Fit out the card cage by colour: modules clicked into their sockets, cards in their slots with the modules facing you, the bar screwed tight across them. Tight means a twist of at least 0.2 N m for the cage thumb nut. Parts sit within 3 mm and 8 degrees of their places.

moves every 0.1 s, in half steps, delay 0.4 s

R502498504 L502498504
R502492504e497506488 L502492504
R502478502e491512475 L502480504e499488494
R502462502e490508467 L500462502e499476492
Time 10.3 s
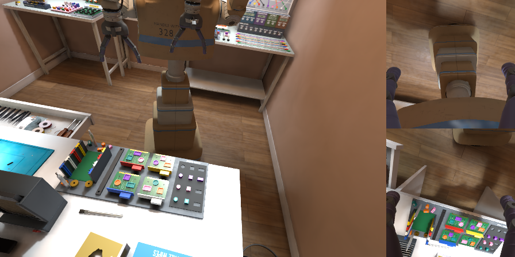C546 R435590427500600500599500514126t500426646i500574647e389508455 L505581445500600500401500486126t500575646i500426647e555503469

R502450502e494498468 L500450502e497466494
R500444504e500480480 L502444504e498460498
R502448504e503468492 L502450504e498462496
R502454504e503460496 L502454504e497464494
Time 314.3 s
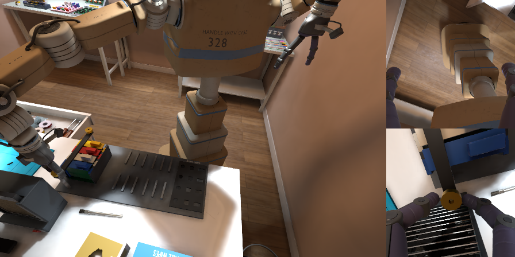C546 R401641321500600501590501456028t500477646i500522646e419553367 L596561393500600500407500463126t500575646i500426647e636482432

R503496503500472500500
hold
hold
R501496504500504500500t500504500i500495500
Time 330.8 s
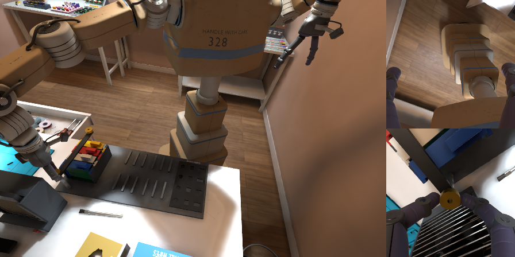C546 R401641321500600501574501432025t500478646i500520646e420553367 L596561393500600500407500463126t500575646i500426647e637482432

R501494504500382500500
R501496504500424500500
R503496503500470500500i500501500
hold
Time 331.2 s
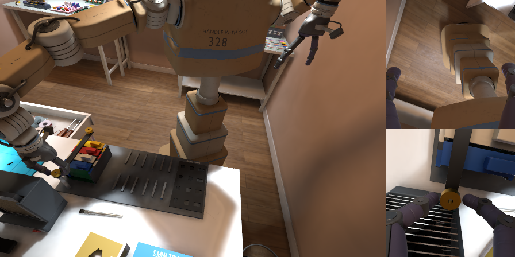C546 R401641321500600501599500511031t500476646i500523646e419552367 L596561393500600500407500463126t500575646i500426647e637482432

hold
R503496506500504500500t500505500i500495500
R503496506500506500500i500495500
R501496504500510500500t500505500
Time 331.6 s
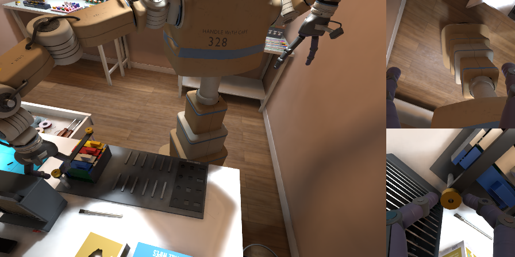C546 R401641321500600501585500553031t500476646i500524646e419551367 L596561393500600500407500463126t500575646i500426647e637482432

R501496504499514501500i500495500
R501496504499520501500t500501500i500499500
R501496504500532500500t500507498i500491497
R503498506500566500500t500513495i500481492
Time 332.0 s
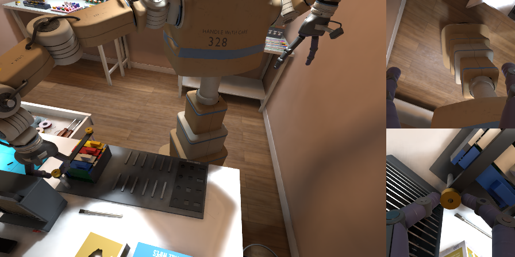C546 R401641321500600501586500551024t500480646i500520646e419551367 L596561394500600500407500463126t500575646i500426647e637482432

R503496506500602500500t500516493i500476489
R501496504499620501500t500516493i500477490
R501496504500624500500t500516493i500477490
R503496506500624500500
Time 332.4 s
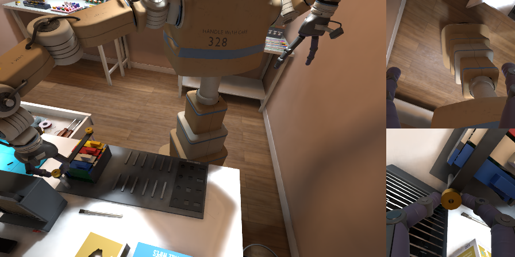C546 R401641321500600501594500533022t500481646i500519646e419551367 L596561394500600500407500463126t500575646i500426647e637482432

R503496506499618501500
R503496506499574501500
R501496504500530500500
hold
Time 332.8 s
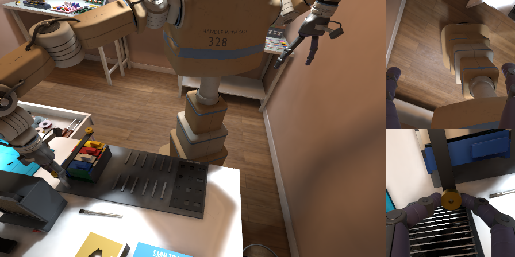C546 R401641322500600501592501462020t500482645i500518646e420553367 L596561394500600500407500463126t500575646i500426647e637482432

hold
R501494504497496500500t500512495i500482493
R501494504497490500500t500504499i500494498
R501496504500478500500t500499500i500501500
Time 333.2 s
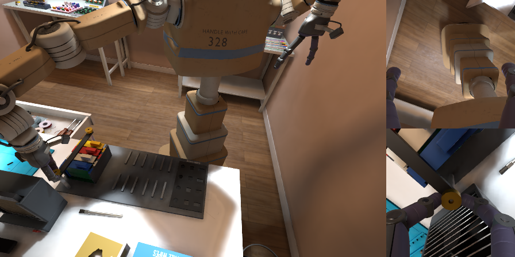C546 R401641322500600501557501418020t500482645i500518646e420554367 L596561394500600500407500463126t500575646i500426647e637482432

R503496506500460500500t500497500i500503500
R504496504500426500500t500496500i500503500
R503496506500396500500
R503496503500378500500
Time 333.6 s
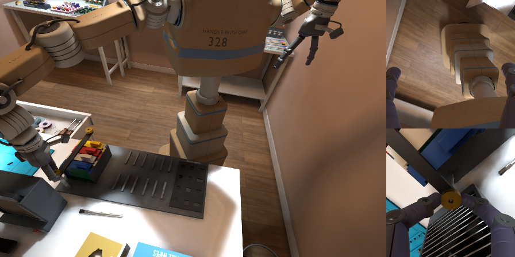C546 R401641322500600500560500420020t500482646i500519646e419554368 L596561394500600500407500463126t500575646i500426647e637482432

R503496503500374500500t500498500
R501496504500378500500i500501500
R501494504500382500500
R501494504500422500500t500499500
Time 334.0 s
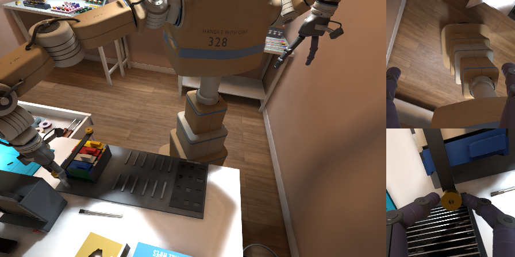C546 R401641322500600501590500457028t500478646i500522646e419553368 L596561393500600500407500463126t500575646i500426647e637482432

hold
Ri500501500
hold
Rt500505500i500496500
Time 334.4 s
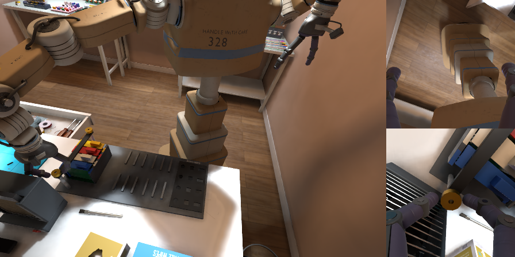C546 R401641322500600501591500541030t500476646i500523646e419551367 L596561393500600500407500463126t500575646i500426647e637482432

R504498504500502500500
R504498504500506500500
R501496504499510501500t500505500i500496500
R501496504499514501500t500501500i500499500
R501496504500520500500t500506498i500491497
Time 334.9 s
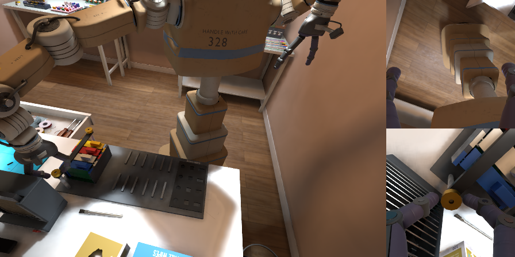C546 R401641322500600501585500553030t500477646i500523646e419551367 L596561393500600500407500463126t500575646i500426647e637482432

R503496506500532500500t500511495i500481493
R501496504500566500500t500516493i500476489
R501496504499600501500i500477490
R503496503499620501500t500515494i500476490
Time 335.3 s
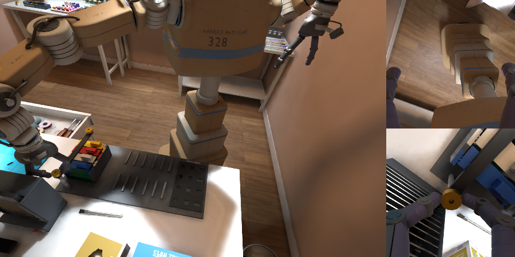C546 R401641321499600501589500546024t500480646i500521647e419551367 L596561394500600500407500463126t500575646i500426647e637482432

R501494504499624501500
R503494503500626500500
R503496503500618500500
R503496503500576500500
